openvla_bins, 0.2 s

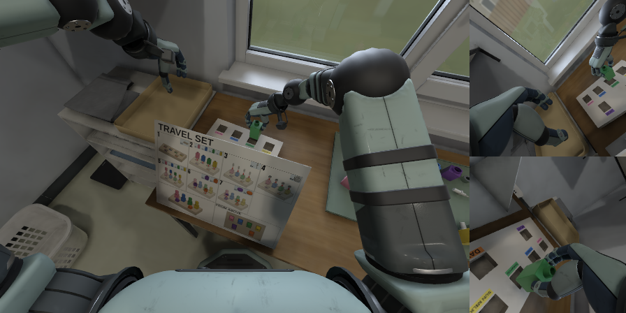R 78 -111 686, 1 52 85, -90 -37 24, 31, tips 13 17 104, 20 60 105, 5 60 105, -9 36 47. L -147 -189 466, -1 54 84, -29 81 -52, 50, tips 13 -8 105, 20 -70 105, 5 -70 105, -8 -33 55. Base. Head 0 57. Camera 1400, 0 -54 -84

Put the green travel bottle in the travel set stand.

124 133 139 128 128 128 51 128 128 128 128 128 128 128 128 128 128 128 128 128 128 128 128 128 128 157 128 128 128 128 128 128 128 128 128 128 128 128 128 128 128 128 128
